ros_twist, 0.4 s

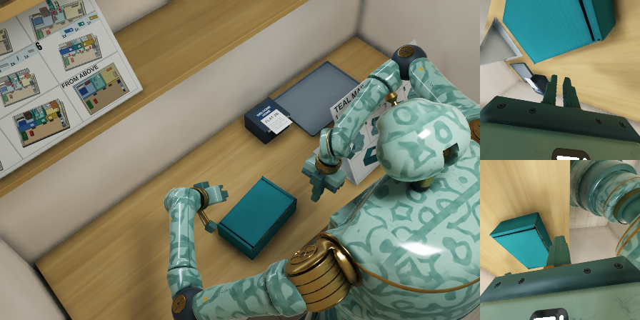R 289 -21 160, -6 27 -96, -98 -22 0, 0. L 479 180 127, 16 -65 -74, 54 69 -49, 13. Base. Camera -163 523 1365, 47 -31 -83, -60 -80 -5

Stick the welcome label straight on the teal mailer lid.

right_twist: {linear: {x: -0.003, y: -0.009, z: 0.002}, angular: {x: 0.00, y: 0.00, z: 0.00}}
right_gripper: {position: 0.000}
left_twist: {linear: {x: 0.058, y: -0.268, z: -0.004}, angular: {x: 0.42, y: -0.63, z: -0.61}}
left_gripper: {position: 0.024}
cmd_vel: {linear: {x: 0.000, y: 0.000}, angular: {z: 0.000}}
